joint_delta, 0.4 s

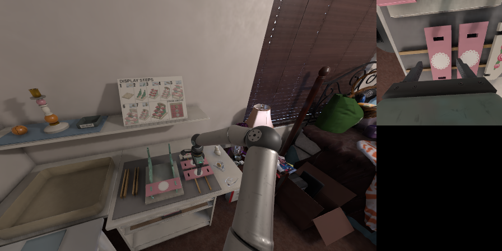R joints 47 48 53 102 -47 55 -63, 555 -89 83, 0 0 -100, 100 -2 0, 84. Torso joints 467. Camera 19 124 743, 83 -24 -51, -28 -96 0

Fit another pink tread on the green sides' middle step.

R499525474492479478493500
